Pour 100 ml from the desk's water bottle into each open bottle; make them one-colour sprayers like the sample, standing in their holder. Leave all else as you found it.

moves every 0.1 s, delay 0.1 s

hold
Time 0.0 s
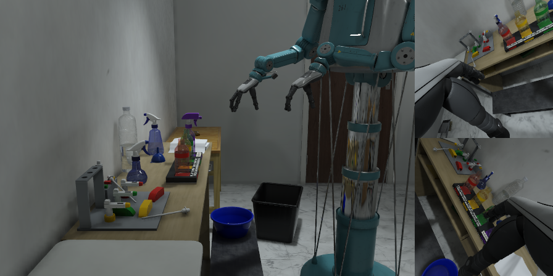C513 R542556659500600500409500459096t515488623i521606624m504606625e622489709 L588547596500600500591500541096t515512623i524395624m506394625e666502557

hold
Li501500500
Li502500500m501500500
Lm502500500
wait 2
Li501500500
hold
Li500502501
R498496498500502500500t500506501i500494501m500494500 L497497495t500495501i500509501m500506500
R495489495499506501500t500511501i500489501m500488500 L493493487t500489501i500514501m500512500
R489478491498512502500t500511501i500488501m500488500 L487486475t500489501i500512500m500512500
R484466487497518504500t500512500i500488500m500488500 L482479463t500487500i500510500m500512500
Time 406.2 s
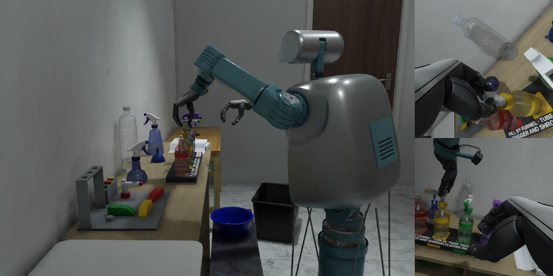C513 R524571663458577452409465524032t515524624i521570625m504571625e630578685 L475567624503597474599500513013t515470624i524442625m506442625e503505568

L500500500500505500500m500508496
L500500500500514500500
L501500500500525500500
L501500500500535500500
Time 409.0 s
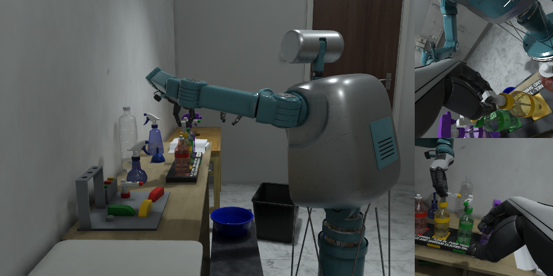C513 R524571663458577452409465524032t515524624i521570625m504571625e630578685 L475567625496597526401500486012t515468624i524442625m507442625e487529554

Lt500497499i500502499m500501499
Lt500501500i500499500m500499500
Lt500501500i500498500m500498500
Lt500501500i500498500m500498500
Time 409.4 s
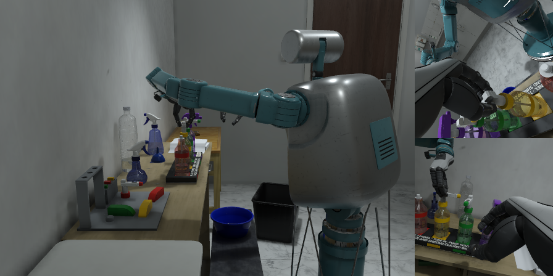C513 R524571663458577452409465524032t515524624i521570625m504571625e630578685 L475567625496597526401500486015t515470625i524440625m507440625e487529554

Lt500502500i500498500m500497500
Lt500506500i500492500m500492500
Lt500509500i499489500m500489500
Lt500506500
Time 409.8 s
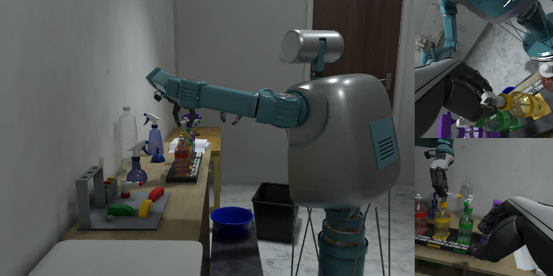C513 R524571663458577452409465524032t515524624i521570625m504571625e630578685 L475567625496597526401500486028t515476625i524433625m507433625e487529554

hold
Li500498500
hold
L500499500t500501500i500499500m500499500
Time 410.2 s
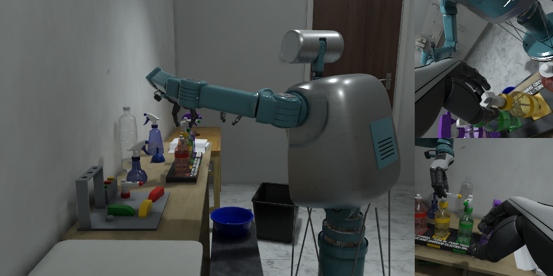C513 R524571663458577452409465524032t515524624i521570625m504571625e630578685 L475567625496597526401500486036t515479624i524428625m507428625e487529554

L500495500500497500500
L500490500500492500500
L500485499500486500500e497491484
L500484499500478500500e496488475
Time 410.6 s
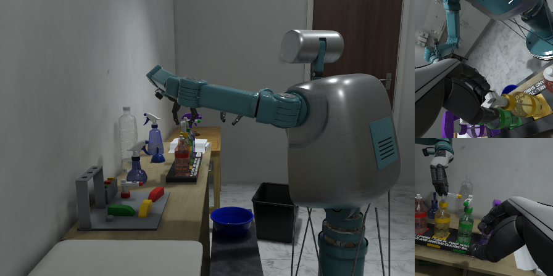C513 R524571663458577452409465524032t515524624i521570625m504571625e630578685 L474563625493597525403500476037t515479624i523427625m507427625e487527550

L501490500500468500500e495491464
L502497500500460500500e496491458
L502500499500453500500
L502499500501449499500
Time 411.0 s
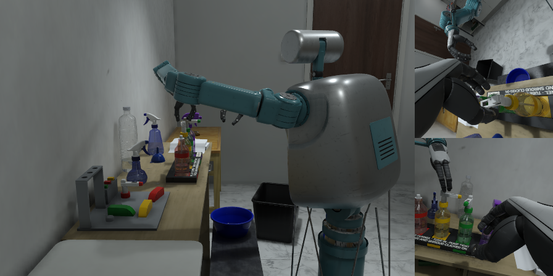C513 R524571663458577452409465524032t515524624i521570625m504571625e630578685 L474561624480597517430498428037t515479624i523427625m507427625e486523535

L502499501501451499500e507477476
L502500502501454499500
L502500502501455500500e513467499
L502500502500455500500
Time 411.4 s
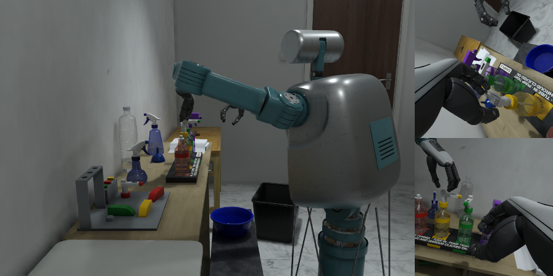C513 R524571663458577452409465524032t515524624i521570625m504571625e630578685 L475561624474596502491499400037t515479624i523427625m507427625e490512528

L501499502500455500500e509481518
L500500503501450499500
L499501504501444499500
L499499504501441500500
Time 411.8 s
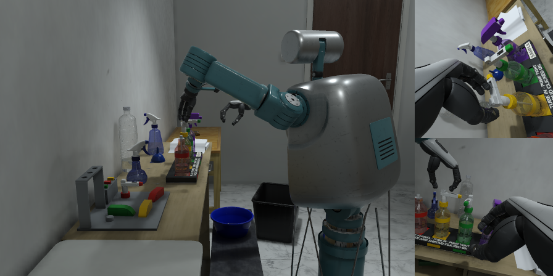C513 R524571663458577452409465524032t515524624i521570625m504571625e630578685 L475561624480597484558499419037t515479624i523427625m507427625e494504539

L499499504500442501500
L498500503500447501500e522492551
L497501503500453500500
L498506502500463500500
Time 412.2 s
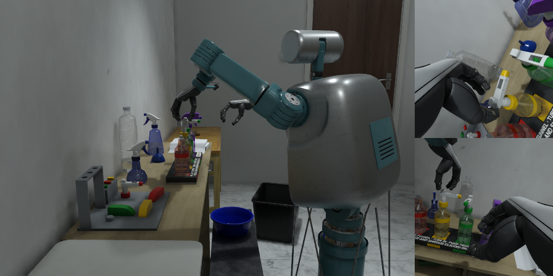C513 R524571663458577452409465524032t515524624i521570625m504571625e630578685 L475561625495597475598500482037t515479624i523427625m507427625e502500560

L499515501500472500500
L499517500500482500500
L499513500500489500500t500498500i500502500m500502500
L500507500500495500500t500494500i500505500m500505500
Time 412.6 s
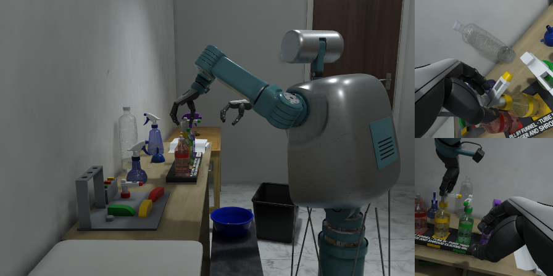C513 R524571663458577452409465524032t515524624i521570625m504571625e630578685 L474566626503597475599500512037t515479624i523427625m507427625e503505569

hold
Lt500495500i500505500m500505500
Lt500496500i500505500m500505500
L500500500500500500500t500496500i500505500m500505500
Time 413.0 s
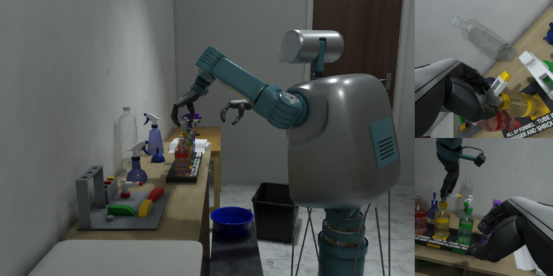C513 R524571663458577452409465524032t515524624i521570625m504571625e630578685 L475567626503597474599500513024t515473624i523434626m507434625e503505569

Lt500496500i500505500m500505500
Lt500496500i500506500m500505500
Lt500495500i500506500m500505500
Lt500495500i500504500m500506500
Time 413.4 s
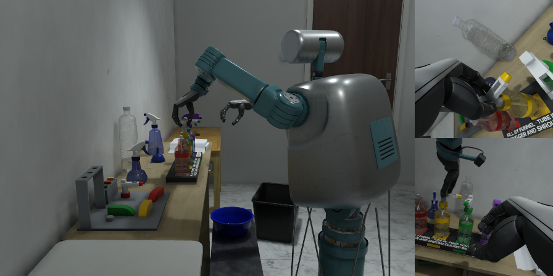C513 R524571663458577452409465524032t515524624i521570625m504571625e630578685 L475567626503597474599500513015t515469625i524439626m507439626e503505569

Lt500497499i500502499m500501499
Lt501490497i499505498m499504498
Lt502483494i499508497m499507496
Lt502481493i498509497m499508496
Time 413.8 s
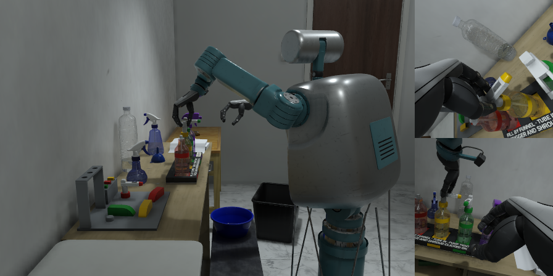C513 R524571663458577452409465524032t515524624i521570625m504571625e630578685 L475567626503597474599500513012t515467624i524440626m506440625e503505569

Li498511497m499509496
L500500500500506500500i498511496
L501500500500515500500t501482494m500509496e497493488
L502500500500525500500e490495478
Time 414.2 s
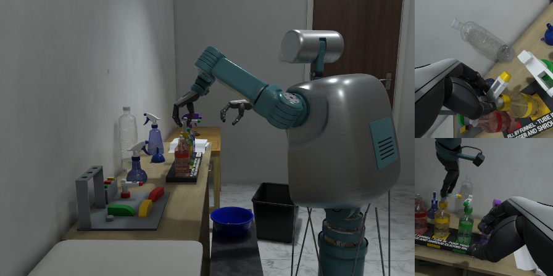C513 R524571663458577452409465524032t515524624i521570625m504571625e630578685 L475567626501597474600500504012t516467624i523440626m506441625e503504567

L503500499500533500500
L502500499500538500500
L503500499500539500500
L503500499500539499500
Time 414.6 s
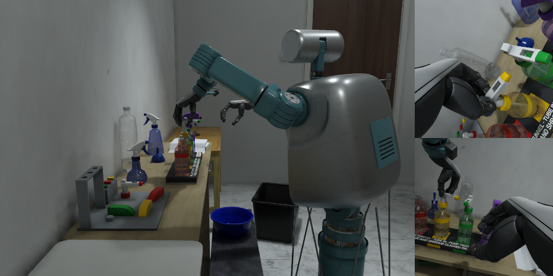C513 R524571663458577452409465524032t515524624i521570625m504571625e630578684 L475567625487596477589501454012t516467624i524440625m507441625e497504554

L502499498500539499500
L501500498500533500500
L501500498500524500500
L501499499500514500500
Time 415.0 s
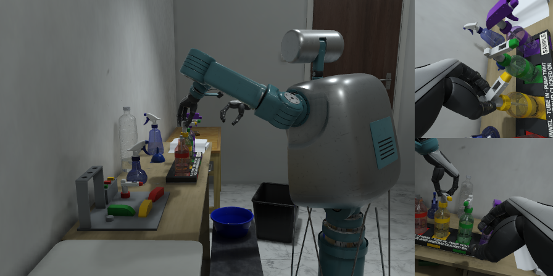C513 R524571663458577452409465524032t515524624i521570625m504571625e630578684 L476567625478596485558500419012t516467624i524440625m507441625e492508540

hold
hold
L500500500
hold
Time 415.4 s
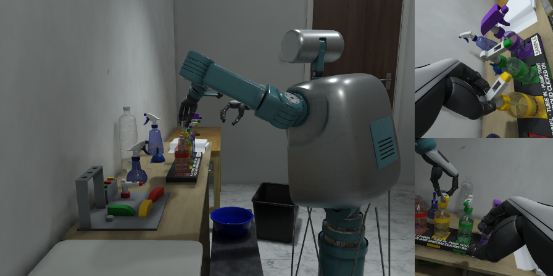C513 R524571663458577452409465524032t515524624i521570625m504571625e630578684 L476567625478596486554500416012t516467624i524440625m507441625e491509539

L500500500500503500500t502472488i498515494m499513494
L501500500500507500500t504462481i497520492m498518491
L501499499500513500500t504461480i496521491
L501499498500519500500m499518490e497505485
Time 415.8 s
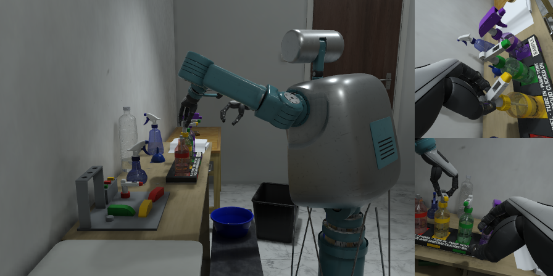C513 R524571663458577452409465524032t515524624i521570625m504571625e630578684 L476567625476596488546500411010t515467624i525441625m503442625e491510537

L500499498500523500500
L500500498500524500500
L500499498500524500500
L500500498500524500500
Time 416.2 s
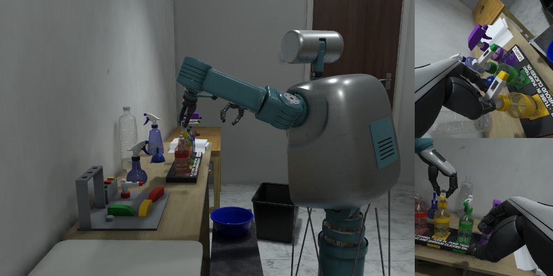C513 R524571663458577452409465524032t515524624i521570625m504571625e630578685 L476567624474597496514500401010t515466624i521440626m500443624e489514530

L500499498500525500500
L500500498500525500500t502462480i498523490
L499500498500525500500e497510495
L499500498500524501500t499463481i500525489
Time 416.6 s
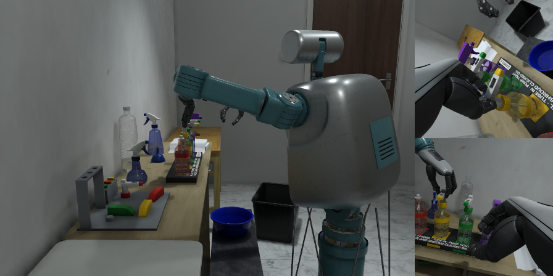C513 R524571663458577452409465524032t515524624i521570625m504571625e630578685 L476568624475597505479500402008t518465623i515438626m500444624e487519527

L499499499500524501500
L500500498500525500500t496465482i501528487
L500501498500523500500t493463481i493524490m504513493
L500501498500518500500
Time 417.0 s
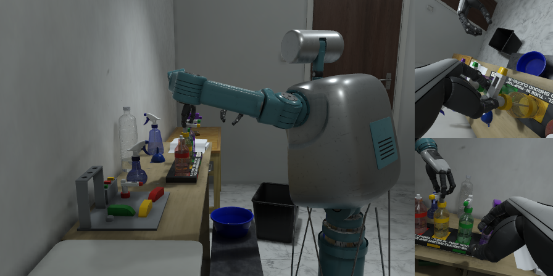C513 R524571663458577452409465524032t515524624i521570625m504571625e630578685 L476567624478597514448500414009t521466624i523438626m501446623e486524529

L500501499500512500500t493463480i496526488
Lt492465481i500528488
hold
Lt488464480i495526489m502511494
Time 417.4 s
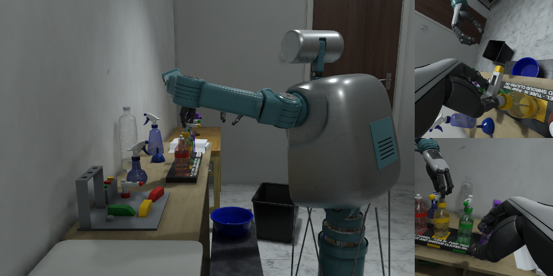C513 R524571663458577452409465524032t515524624i521570625m504571625e630578685 L476567624479597516440501420008t524465624i525436627m503447623e485525530

hold
Lt486463480m501510495
Lt484461479m500505497
Lm499504498
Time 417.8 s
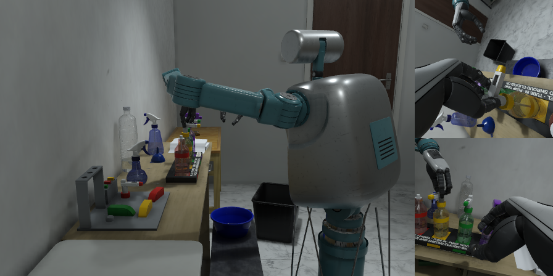C513 R524571663458577452409465524032t515524624i521570625m504571625e630578685 L475567624479596516442501419009t526467624i529438626m506448623e486525530

hold
hold
hold
L501502499499496500500
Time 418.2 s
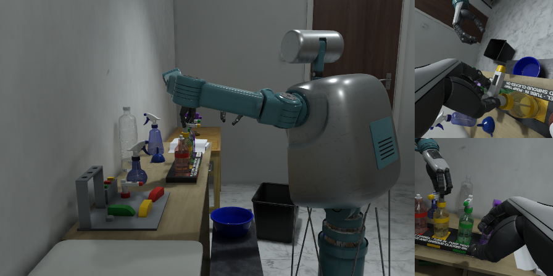C513 R524571663458577452409465524032t515524624i521570625m504571625e630578685 L475567624479596516442501419009t526467624i529437626m506447623e486525530

L502502500499488500500
Re501500500 L502502501499478500500m500506497e504486494
L502502502499471500500t491469486i492519493m500506497
L502502502499474500500t497490497i496506499m500504499
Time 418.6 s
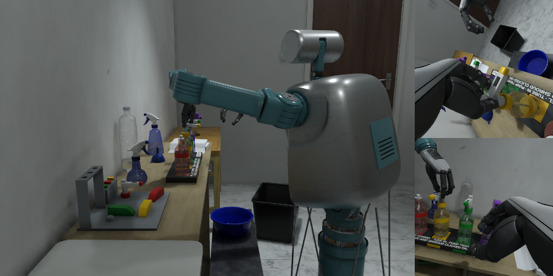C513 R524571663458577452409465524032t515524624i521570625m504571625e630578685 L476567624475597508469500405010t520466624i529439626m506443625e487520527

L502501502500481500500t504501500i500498500m499503499
L501501501500489500500t506501500i503497500m499503499
Lt505501499i502495500m500502498
Lt504500499i501496500m500500499
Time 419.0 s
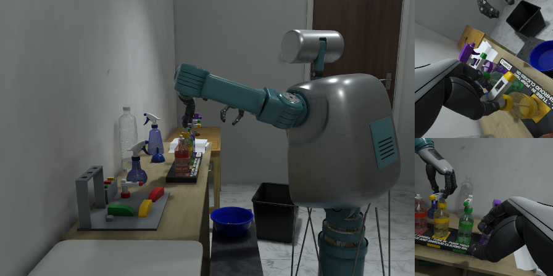C513 R524571663458577452409465524032t515524624i521570625m504571625e630578685 L476567624474596504488500401016t522471625i529437626m506442625e488517527

Lt501503499i500494500m500495500
Lt496509500i498492500m500486501
Lt493513500i497491499m500481500
Lt494508500i497494499m500488500
